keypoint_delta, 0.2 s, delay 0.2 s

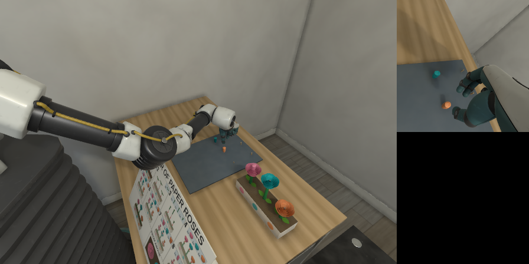R 99 602 674, -1 100 0, 36 0 93, 26, tips 15 26 125, 24 67 125, 6 67 126, -10 40 66, -22 39 59. Base. Camera 697, -3 63 77, 100 5 0

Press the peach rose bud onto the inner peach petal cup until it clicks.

R498519500503500501501499502t500500500i500500500m500500500r500500500l501500500 B500500500
